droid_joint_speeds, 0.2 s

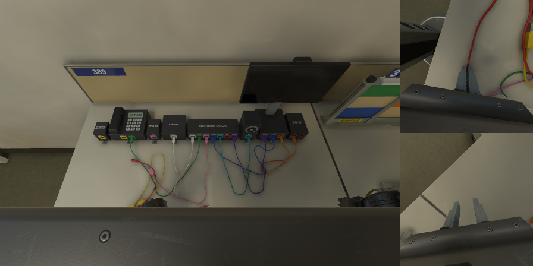R joints -11 79 -45 106 -36 -24 122, 197 -530 75, 0 1 -100, 42 91 1, 30. L joints -18 17 -38 110 -26 -85 -8, 182 135 16, -1 0 -100, 97 26 -1, 3. Torso joints 900. Base. Head 0 60. Camera 117 0 829, 50 0 -87, 0 -100 0

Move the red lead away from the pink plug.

[0.00, 0.00, 0.00, 0.00, 0.00, 0.00, 0.00, 0.72, 0.00, 0.00, 0.00, 0.00, 0.00, 0.00, 0.00, 0.87, 0.000, 0.000, 0.000, 0.00, 0.00, 0.00]
